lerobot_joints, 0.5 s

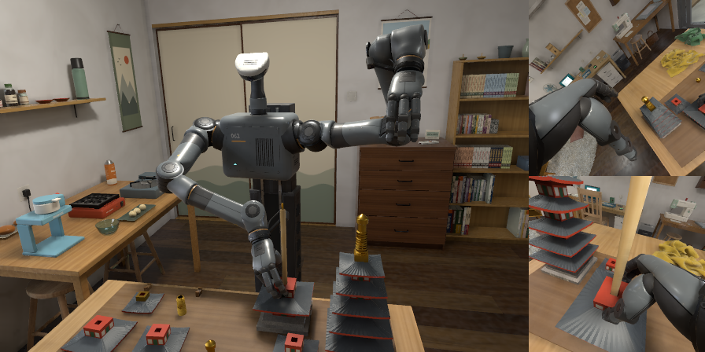R joints 68 16 -91 88 22 -50 115, 521 234 114, -6 46 -89, 99 13 0, 56, tips 17 8 124, 27 80 125, 6 80 125, -14 43 56. L joints 29 92 16 94 89 -97 12, 498 505 545, 0 -1 -100, -100 0 0, 96, tips 17 13 122, 29 -106 123, 6 -107 125, -18 -107 121. Torso joints 692. Base. Camera 1344 505 681, -90 -34 -28, -34 94 -4
{"right_j1.pos": 68.3, "right_j2.pos": 16.0, "right_j3.pos": -91.0, "right_j4.pos": 87.9, "right_j5.pos": 22.4, "right_j6.pos": -49.6, "right_j7.pos": 115.4, "right_grip.pos": 58, "right_thumb_x.pos": 16.7, "right_thumb_y.pos": 8.0, "right_thumb_z.pos": 123.6, "right_index_x.pos": 26.6, "right_index_y.pos": 80.2, "right_index_z.pos": 125.1, "right_middle_x.pos": 5.6, "right_middle_y.pos": 80.1, "right_middle_z.pos": 124.7, "right_ring_x.pos": -13.6, "right_ring_y.pos": 43.3, "right_ring_z.pos": 56.0, "left_j1.pos": 28.5, "left_j2.pos": 91.7, "left_j3.pos": 16.4, "left_j4.pos": 94.5, "left_j5.pos": 89.2, "left_j6.pos": -97.0, "left_j7.pos": 12.5, "left_grip.pos": 100, "left_thumb_x.pos": 16.9, "left_thumb_y.pos": 12.6, "left_thumb_z.pos": 122.0, "left_index_x.pos": 29.1, "left_index_y.pos": -106.0, "left_index_z.pos": 123.5, "left_middle_x.pos": 5.6, "left_middle_y.pos": -106.9, "left_middle_z.pos": 124.6, "left_ring_x.pos": -18.0, "left_ring_y.pos": -107.0, "left_ring_z.pos": 121.0, "t1.pos": 692.2, "forward.pos": 0.0, "left.pos": 0.0, "turn_left.pos": 0.0}

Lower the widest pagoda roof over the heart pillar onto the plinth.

{"right_j1.pos": 68.9, "right_j2.pos": 29.6, "right_j3.pos": -88.8, "right_j4.pos": 101.4, "right_j5.pos": 24.8, "right_j6.pos": -52.2, "right_j7.pos": 114.6, "right_grip.pos": 73, "right_thumb_x.pos": 16.6, "right_thumb_y.pos": 3.0, "right_thumb_z.pos": 123.6, "right_index_x.pos": 27.7, "right_index_y.pos": 89.3, "right_index_z.pos": 124.9, "right_middle_x.pos": 5.6, "right_middle_y.pos": 89.3, "right_middle_z.pos": 124.7, "right_ring_x.pos": -13.6, "right_ring_y.pos": 42.3, "right_ring_z.pos": 61.0, "left_j1.pos": 28.4, "left_j2.pos": 91.7, "left_j3.pos": 16.5, "left_j4.pos": 94.6, "left_j5.pos": 89.2, "left_j6.pos": -97.0, "left_j7.pos": 12.5, "left_grip.pos": 100, "left_thumb_x.pos": 16.8, "left_thumb_y.pos": 12.6, "left_thumb_z.pos": 122.0, "left_index_x.pos": 29.1, "left_index_y.pos": -106.0, "left_index_z.pos": 123.5, "left_middle_x.pos": 5.6, "left_middle_y.pos": -106.9, "left_middle_z.pos": 124.6, "left_ring_x.pos": -18.0, "left_ring_y.pos": -107.0, "left_ring_z.pos": 121.0, "t1.pos": 692.7, "forward.pos": 0.0, "left.pos": 0.0, "turn_left.pos": 0.0}
